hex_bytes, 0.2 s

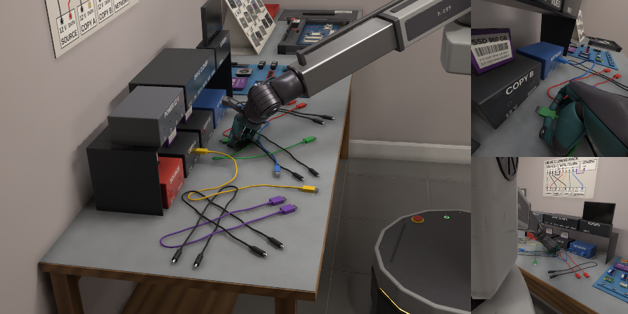R -51 780 1596, -47 88 -1, 8 5 100, 0, tips 18 35 104, 19 61 103, 7 32 76, -8 29 70, -16 30 60. Base. Camera 777, -2 46 89, 100 4 0

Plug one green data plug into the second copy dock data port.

8558737507E380688DFFF7FD8048008008008007FC7F67E18027F47D87FD80D7ED800800800
